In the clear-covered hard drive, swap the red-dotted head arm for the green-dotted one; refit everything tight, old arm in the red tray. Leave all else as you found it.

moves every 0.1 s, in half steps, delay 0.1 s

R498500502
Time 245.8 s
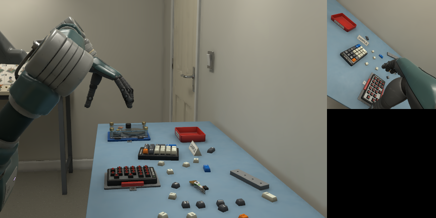C511 R460547502499600500598501519096t515488623i521606624m504606625r487607622l472604602e450512415

B501503500
B502510499
B505521499
B508532498
B510541498
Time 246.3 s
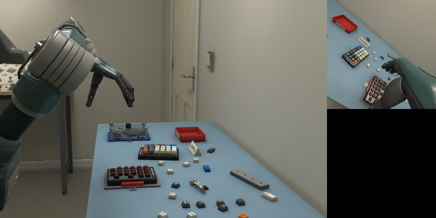C511 R460546510499600500598501518096t515488623i521606624m504606625r487607622l472604602e451512424

B512549497
B513555497
B514560497
B515563497
B516565496
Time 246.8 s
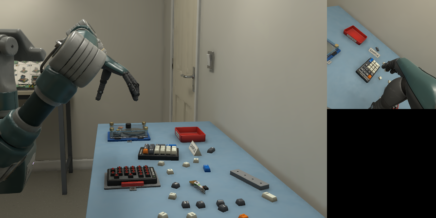C511 R462547536499600500598501517096t515488623i521606624m504606625r487607622l472604602e451512447

B516565496
B516564496
B515561497
B513556497
B511549497
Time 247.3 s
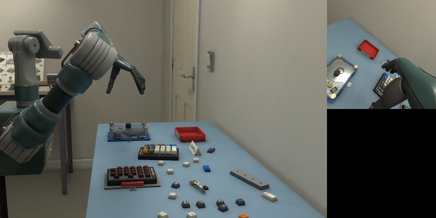C511 R466547574499600500599501516096t515488623i521606624m504606625r487607622l472604602e454512487

B510542497
B508533498
B506524499
B503513499
hold
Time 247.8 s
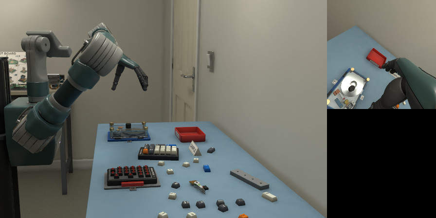C511 R467547590499600500599501515096t515488623i521606624m504606625r487607622l472604602e454512502

hold
hold
hold
hold
hold
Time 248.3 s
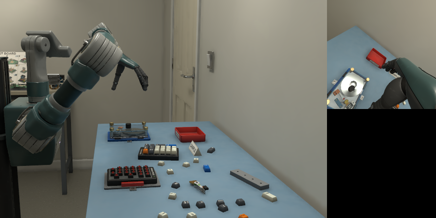C511 R467547589499600500599501515096t515488623i521606624m504606625r487607622l472604602e454512503

hold
hold
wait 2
Ri501500500m501500500r500484501l500495502
Ri502500500r500456492l502471507
Rm502500500r502437465l506442492
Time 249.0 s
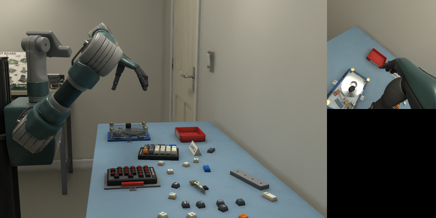C511 R467547589499600500599501515096t515488623i521606624m504606625r487604622l472603603e454512503

Ri502500500r503451448l507441464
Rr503477456l505465455
Rr501496478l501492466
Rl500500485
Rr500500496l501500494
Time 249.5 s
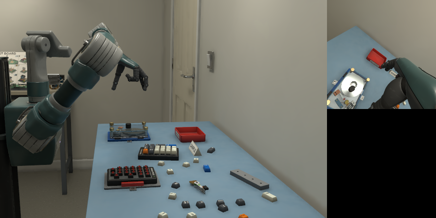C511 R467547589499600500599501515096t515488623i524605624m506606625r490540570l478539566e455512503

R498496502
R498488502r500500498e500488500
R498476502r500500499e502476500
R497468503e502466500
R497460503e502462500
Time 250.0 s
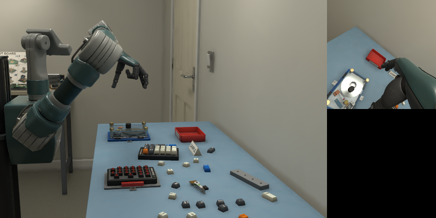C511 R467544589499600500599501515096t515488623i524605624m506606625r490540567l479539560e454509503

R498452502e500458500
R498446502e498456500
R498452502e498458500
R496458501e500460500
R498460502e502460500
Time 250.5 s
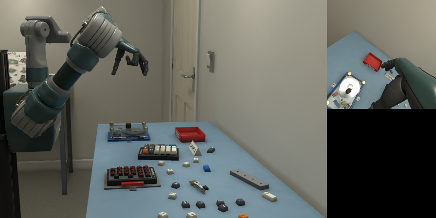C511 R467530589499600500599501515096t515488623i524605624m506606625r490540566l479539560e454495503

R498458502e502458500
R498458502e500458500
R498460502e500460500
R498462502e502462500
R498458502e502460500
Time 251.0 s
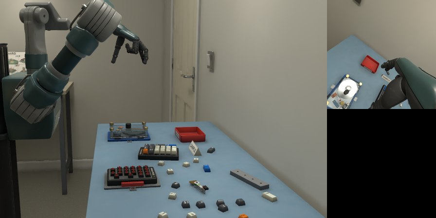C511 R467520589499600500599501515096t515488623i524605624m506606625r490540566l479539560e454486503

R497456503e500458500
R497458503e500458500
R496460501e502460500
R498460502e502460498
R498456502e500458500
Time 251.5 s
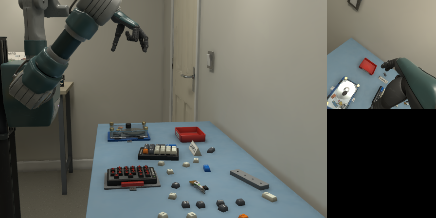C511 R467509589499600500599501515096t515488623i524605624m506606625r490540566l479539560e454475503

R498458502e500458500
R495458503e500458500
R497460503e502460500
R498458502e502460500
R498460502e502460498
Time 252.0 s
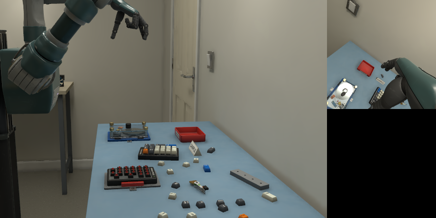C511 R467497589499600500599501515096t515488623i524605624m506606625r490540566l479539560e454464504

R498466502e502460498
R498474502e502466498
R498484502e502480498
hold
hold
